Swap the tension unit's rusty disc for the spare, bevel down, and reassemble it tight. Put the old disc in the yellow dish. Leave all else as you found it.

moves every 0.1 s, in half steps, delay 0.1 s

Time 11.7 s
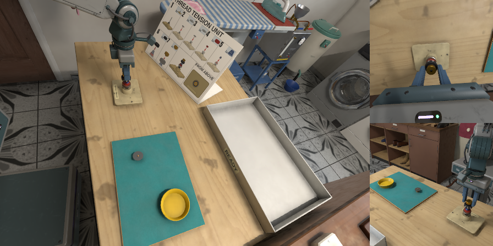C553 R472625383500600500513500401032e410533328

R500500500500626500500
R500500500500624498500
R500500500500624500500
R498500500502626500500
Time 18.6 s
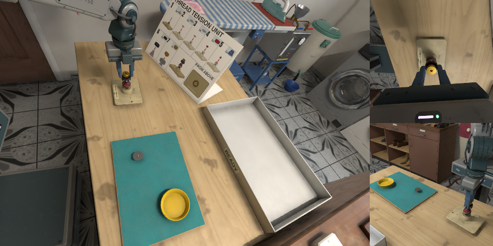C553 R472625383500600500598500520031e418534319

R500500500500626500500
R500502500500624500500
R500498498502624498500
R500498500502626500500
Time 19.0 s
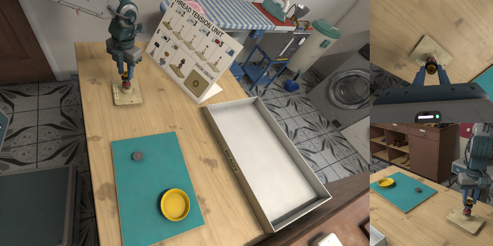C553 R472625383500600500579500438031e414533324

R500500500502626500500
R500502500500626500500
R500500500500626500500
R500500500500626500500
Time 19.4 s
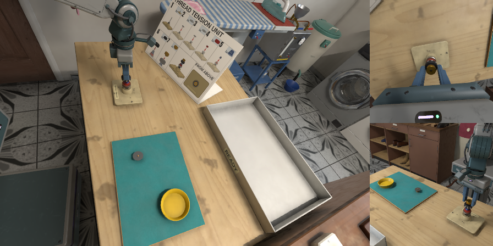C553 R472625383500600500503500400031e410533328

R500500500502626500500
R500500500502626500500
R500498500500624500500
R500500500500624500500
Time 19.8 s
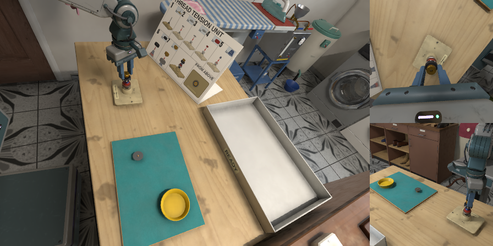C553 R472625383500600500425500434031e406533333

R500500500500626500500
R500500500500626500500
R500500500500626500500
R500500500500626498500
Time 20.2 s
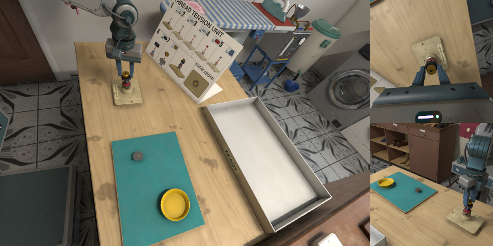C553 R472625383500600500401500515031e402535338

R498500500500626498500e472512531
R498500500500622500500
R500502500500586500500
R502500498500540500500
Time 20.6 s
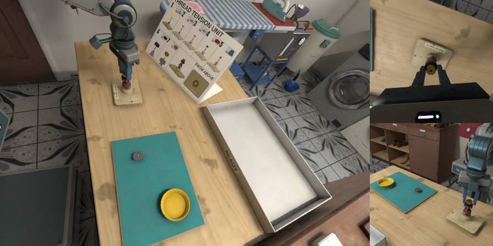C553 R471625383500600500441500580031e398537343

hold
R500500500
hold
R500500500500498500482
hold
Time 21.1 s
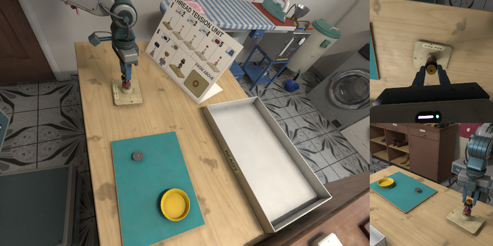C553 R472625383500600500444500583031e397537343

hold
hold
R500500500500482500500
R500500500500438500500
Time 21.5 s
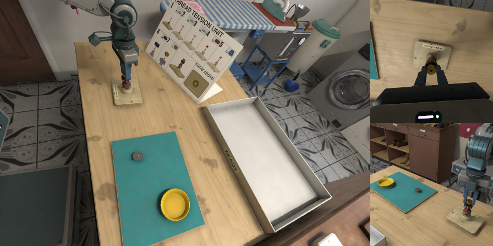C553 R472625383500600500443500582024e398537343

R500500500500396500500
R500500500500378500500
R500498500500376500500
R500498498500374500500
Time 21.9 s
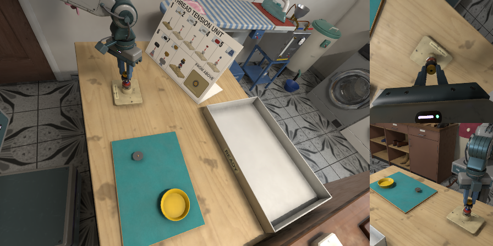C553 R472625383500600500404500527024e401535338

R500498498500374500500
R500498498500374500500
R500498498498374500500
R500498498498374500500
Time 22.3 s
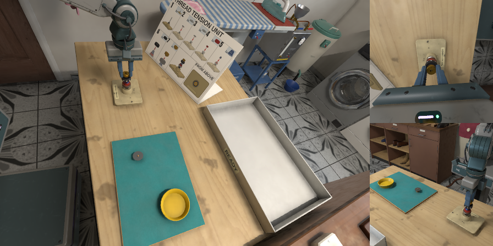C553 R472625383500600500418500443024e406533333

R500498498500374500500
R500498500500374500500
R500498500498374500500
R500498498498374500500
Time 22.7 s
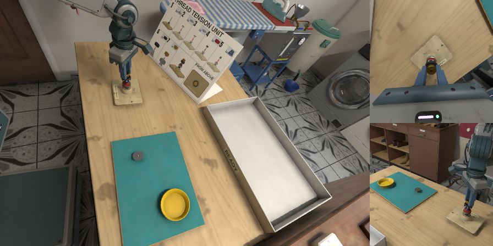C553 R472625383500600500491500400024e410533328

R500498498498374500500
R500498498498374500500
R500498498498374500500
R500498498498374500500
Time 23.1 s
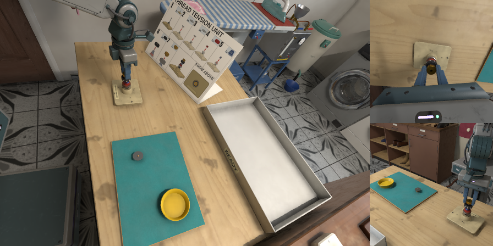C553 R472625383500600501571500429024e414533323

R500498498498376500500
R500498498496376499500
R500498498496374499500
R500498498498374500500
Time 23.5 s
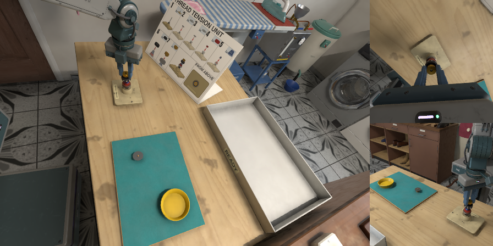C553 R472625383500600500600500508024e418534319

R500498498498374500500
R500498498498374500500
R500498498498374500500
R500498498498374502500
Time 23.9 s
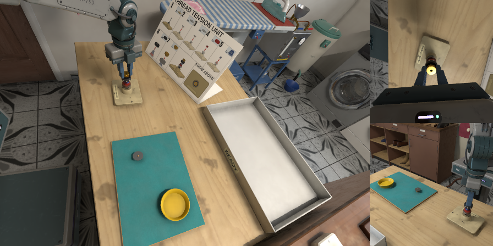C553 R472625383500600500558500582024e423535315

R500500498498374502500
R500500498498374502500
R500500498498374502500
R500500498498374502500
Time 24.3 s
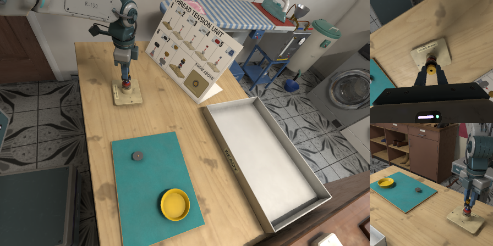C553 R472625383500600501474500597024e428538310

R500500498498392500500
R500500498498438500500
R500500498498478500500
hold
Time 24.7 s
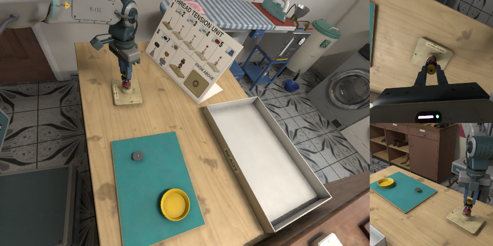C553 R472624383500600501424499565024e431540308

hold
R500500498498502500510
R500500498498502500508
R498500500498504500500
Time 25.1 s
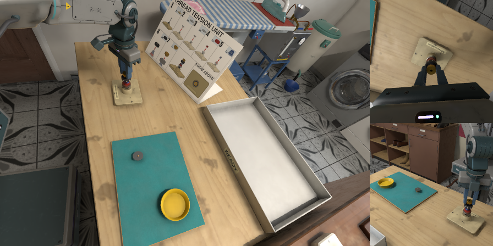C553 R472624383500600500424500565034e431540308

R498500502500540500500
R498500502500586498500
R500498500500618498500
R500500500502626498500
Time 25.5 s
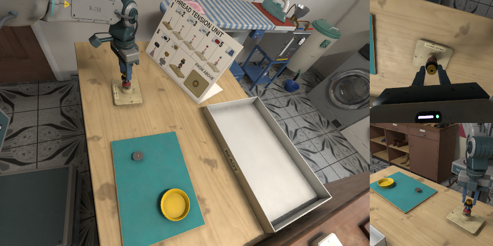C553 R472625383500600500453500588032e428538310

R500500500502626498500
R500500498502626500500
R500498500502626500500
R500500500500626500500
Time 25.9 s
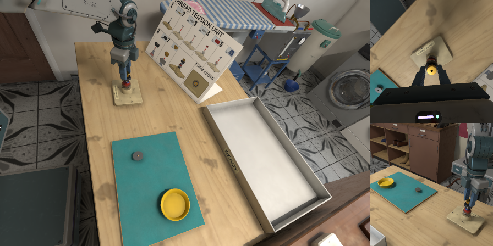C553 R472625383500600500538500593032e423535315

R498500500500626500500
R500500500500626498500
R500498498500624498500
R500500500502624500500
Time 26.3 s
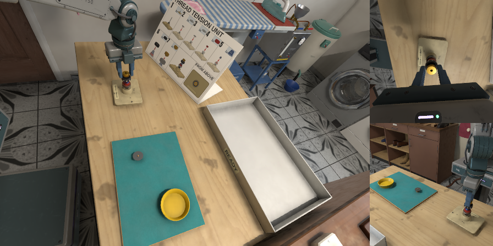C553 R472625383500600500595500530032e418534319

R500500500502626500500
R500500500502626500500
R500498500500626500500
R500500500500626500500
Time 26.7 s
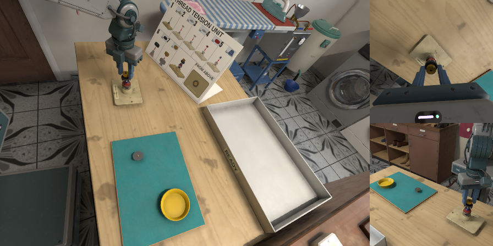C553 R471625383500600500585501447032e414533324

R500500500500626500500
R500500500502626500500
R500500500502626500500
R500500500500626500500
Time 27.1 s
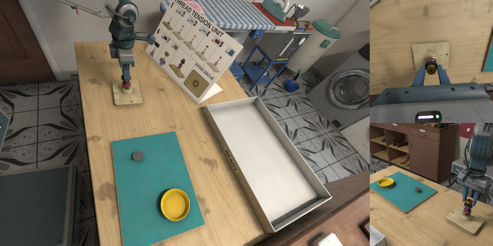C553 R472625383500600500513500401032e410533328

R500500500500624500500
R500500500500624500500
R500500498500626500500
R500500500500626500500
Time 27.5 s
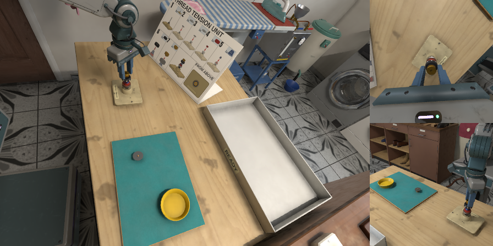C553 R472625383500600500433500426032e406534333

R500500500500626498500
R500500500500626498500
R498502500500626500500
R500502500502624500500
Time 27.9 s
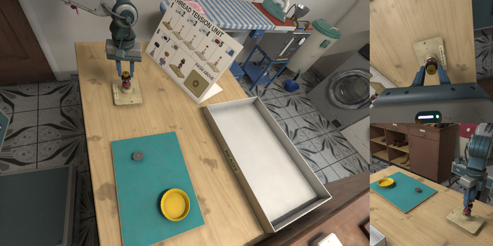C553 R472625383500600500400500504032e402535338

R500500500502624500500
R500498500500622500500
R500500500500588500500
R500500500500540500500
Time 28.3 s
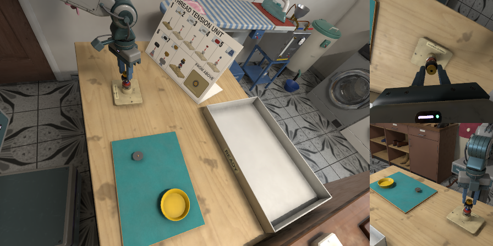C553 R472625383500600500437500577032e398537343

hold
hold
hold
R500500500500500500482
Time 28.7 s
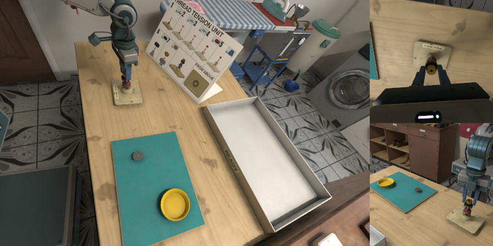C553 R471625383500600500443500582032e398537343

hold
hold
hold
R500500500500482500500
R500500500500438500500
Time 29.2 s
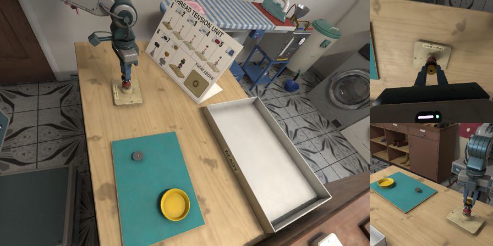C553 R471625383500600500443500582024e398537343

R500500500500396500500
R500500500498376500500
R500500500498374498500
R500500500500374498500
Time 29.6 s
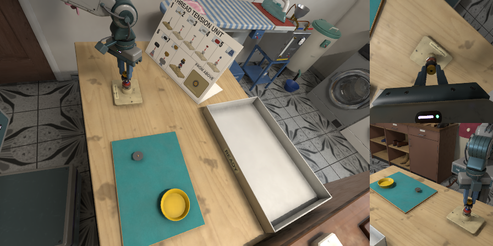C553 R472625383500600500401500515024e402535338

R500500500500374500500
R500500500500374500500
R500500500500376500500
R500500500498376500500
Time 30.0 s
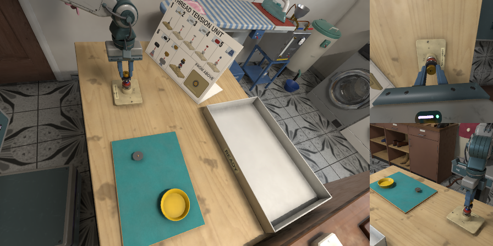C553 R472625383500600500418500443024e406533333

R500500500498374500500
R500500500500374500500
R498500500500374500500
R498500498498374500500
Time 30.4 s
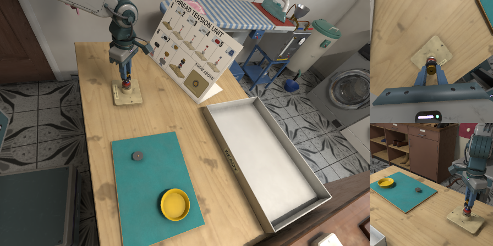C553 R472625383500600501502501400024e410533328

R498500498498374500500
R498500498498374502500
R498500498498374502500
R498500498498374500500
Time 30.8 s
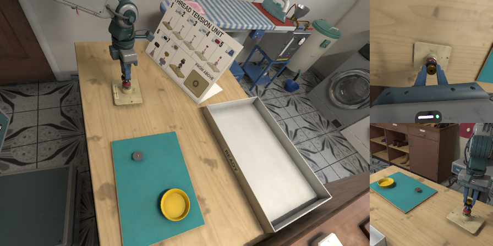C553 R472625383500600501571501429024e414533323

R498500498498374500500
R498500498498376500500
R500500498496376499500
R500500498496374499500
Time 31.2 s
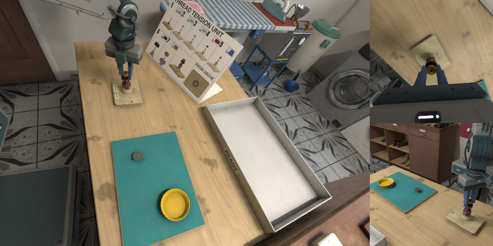C553 R472625383500600501600500508024e419534319

R500500498498374500500
R500498498498374500500
R500498498498374500500
R500498498498374502500
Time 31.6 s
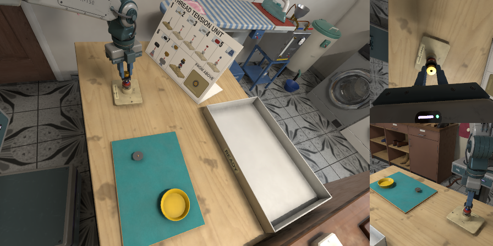C553 R472625383500600500558500582024e423535314

R500496498498374502500
R500496498498374502500
R500496498498374502500
R500500500498376502500
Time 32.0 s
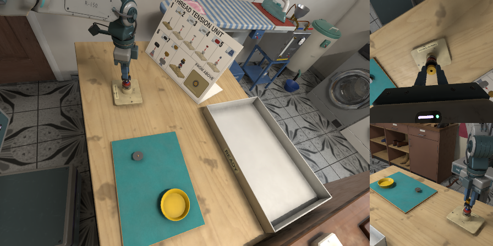C553 R472624383500600500474500597024e428538310

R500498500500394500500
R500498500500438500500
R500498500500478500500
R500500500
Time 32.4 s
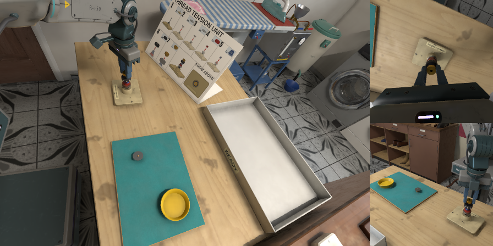C553 R472624383500600500424500565024e431540308

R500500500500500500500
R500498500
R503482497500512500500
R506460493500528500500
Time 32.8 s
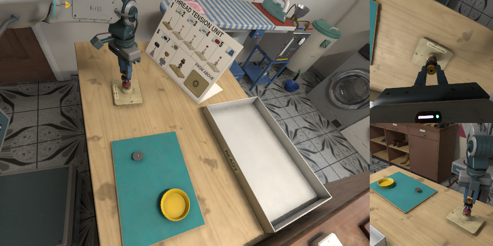C553 R472622383500600500427500569024e431540308

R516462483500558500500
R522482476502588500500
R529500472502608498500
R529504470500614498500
